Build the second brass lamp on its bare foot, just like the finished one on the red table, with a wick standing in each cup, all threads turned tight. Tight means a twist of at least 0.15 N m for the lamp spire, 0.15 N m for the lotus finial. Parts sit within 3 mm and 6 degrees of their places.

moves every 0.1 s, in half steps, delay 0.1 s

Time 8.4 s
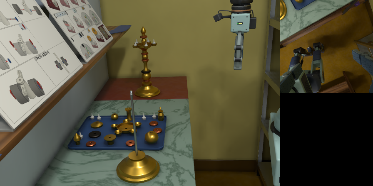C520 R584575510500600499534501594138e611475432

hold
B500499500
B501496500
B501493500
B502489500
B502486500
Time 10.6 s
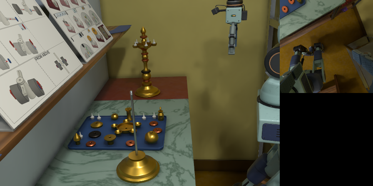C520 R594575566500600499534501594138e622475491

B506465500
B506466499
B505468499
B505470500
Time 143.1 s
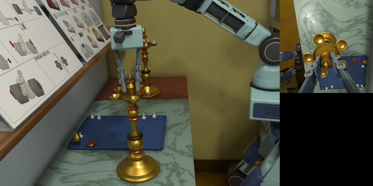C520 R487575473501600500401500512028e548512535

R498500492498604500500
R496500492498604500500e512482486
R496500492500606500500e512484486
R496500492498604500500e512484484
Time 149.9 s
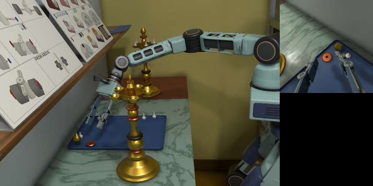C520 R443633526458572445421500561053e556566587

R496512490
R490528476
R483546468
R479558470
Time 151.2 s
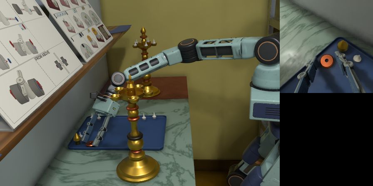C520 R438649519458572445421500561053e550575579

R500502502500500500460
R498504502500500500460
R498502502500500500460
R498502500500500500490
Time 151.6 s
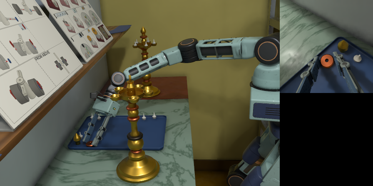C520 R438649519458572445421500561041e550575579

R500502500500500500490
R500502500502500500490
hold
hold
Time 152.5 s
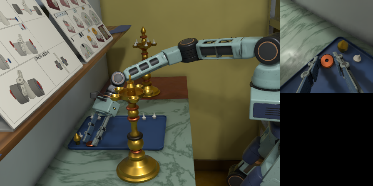C520 R439647520458573446421500561041e551572582

R541426553498500500500e549454553
R549422563e557454557
R551422561e561454551
R551418547e559454543
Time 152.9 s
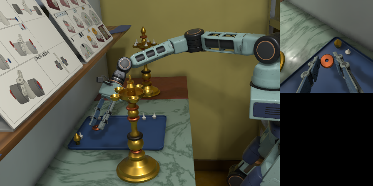C520 R448631532457572446421500562041e563562593

R551410529
R548400503500500500500
R540404475
R531408449
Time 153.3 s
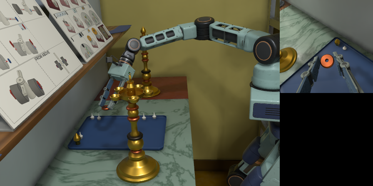C520 R458612536457572446422499562041e573548598

R527412434e508438488
R525418426e504438482
R523422424498500500500e502440478
R521420422e502440474
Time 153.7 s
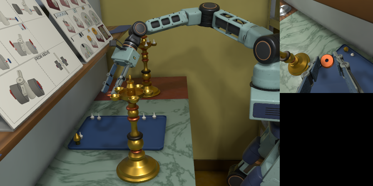C520 R464593522457572446422500562041e575533594

R521420424e499442470
R521420422e501440466
R523420422500500500500e501440464
R523422426e501446464
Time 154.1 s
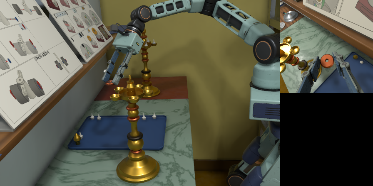C520 R469576505457572446422500563041e575520587

R525424424498502500500
R533434419
R543440417
R553454419
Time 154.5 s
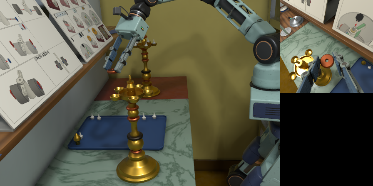C520 R475561488456572447423500564041e577507578

R557470427500500500500
R549484443
R537494461e516480486
R518500484498500500500e506496498
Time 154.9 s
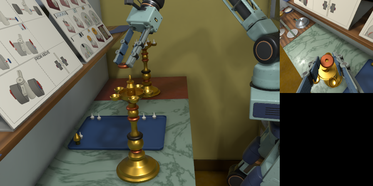C520 R486555474455572447423499564041e582499571

hold
R500498500
hold
hold
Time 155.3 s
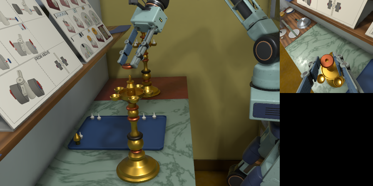C520 R487555473455572447423500564041e582499571

hold
R500518502
R502534502
R502534502
R500524502
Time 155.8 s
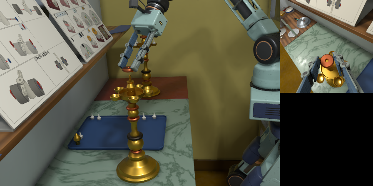C520 R488560473455572447423500564041e582499572

R500520500
R500518500
R500516500
R500516500
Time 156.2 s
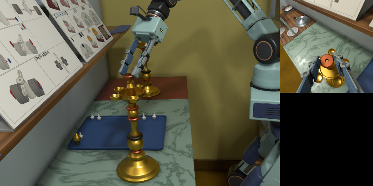C520 R488564473455572447423500564041e581500572

R500516500
R500512498500500500515
hold
R500502500
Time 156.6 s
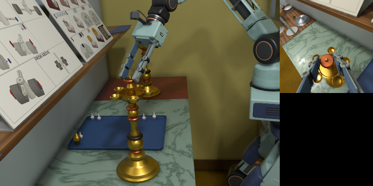C520 R488567473455572447423500564046e580500571

hold
hold
hold
R496476502500502500500
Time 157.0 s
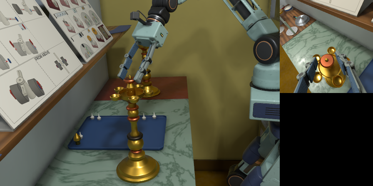C520 R488567473455572447423500564056e580500571

R490454510502506500500
R467454535504516498497
R439472557504526496496e500486480
R425500571504532494500e492490476
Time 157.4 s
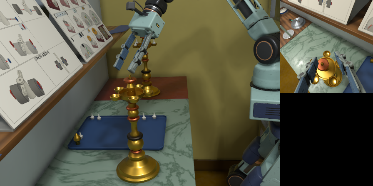C520 R480559480451574454431500573052e582497569

R427526573504534494500e487490470
R441554563504530496500e484492472
R455578555504526498497e480496476
R463592549502522498500e476502478
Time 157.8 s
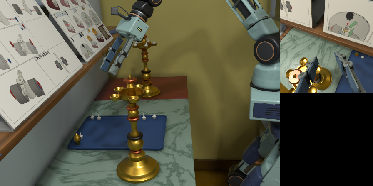C520 R467570495445577468449500586049e578496564

R467596545502520496500e470506477
R469598545502520496500e466508475
R469600545502520498500e462512473
R471600543502518498500e457516471
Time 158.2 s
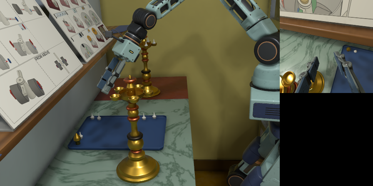C520 R460590504443579477462500593049e570499559

R471600543502518496497
R469598543502520496500
R469598545502520496496
R465596543502520496500
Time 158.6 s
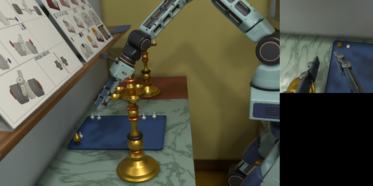C520 R453611514443581486476500597045e559504552

R459594541502520496500
R445586533500518496500
R436572527500518496500e442574489
R444548519500516498500e456562493
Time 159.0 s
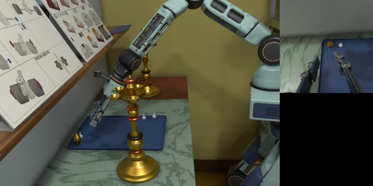C520 R441629522444583494490500599045e547517548

R460528507502510500500
R478512500502504500500
hold
hold
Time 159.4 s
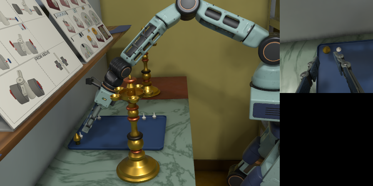C520 R436633523444583497494500600045e543524547

hold
hold
hold
R486514502
R470528503
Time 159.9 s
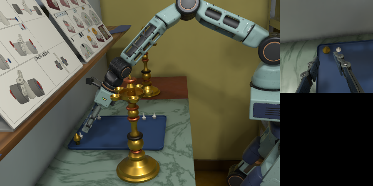C520 R435633523444583497494499600045e542525547

R458542501
R454544501
R464542501
R478532500
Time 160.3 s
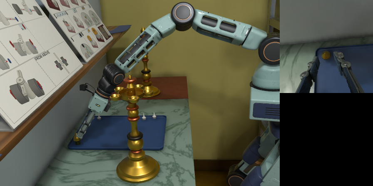C520 R427642523445583497494500600045e536538547

R492520500
R498512500
hold
hold
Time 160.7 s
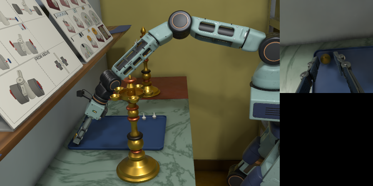C520 R425646523444583497494499600045e535541546

hold
R500500500498500500460
R500500500498500500460
R500500500500502500460
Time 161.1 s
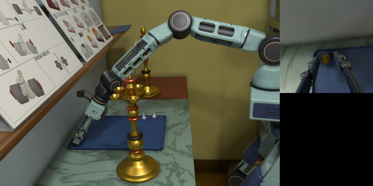C520 R425646523444583496494500600043e535541546

R500500500500500500461
R500500500500500500500
hold
hold
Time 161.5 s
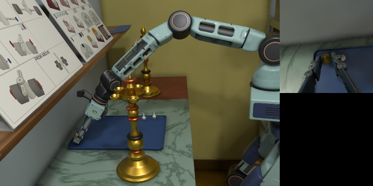C520 R425646523444583497494500600030e535541546

hold
R508478500
R522454502
R546434501
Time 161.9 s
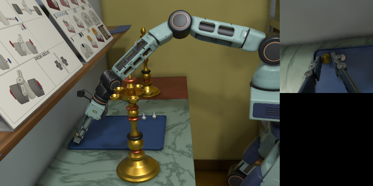C520 R426643523444583497494500600029e537536546

R570430503
R576424499500496498500e554404513
R576418491502492498500e560412519
R566414477502488498500
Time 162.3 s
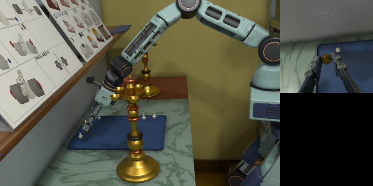C520 R440628523444583496493500600029e548515548

R555410463500484500500
R545406453500478500500
R539408451500476498500
R535408449500476498500
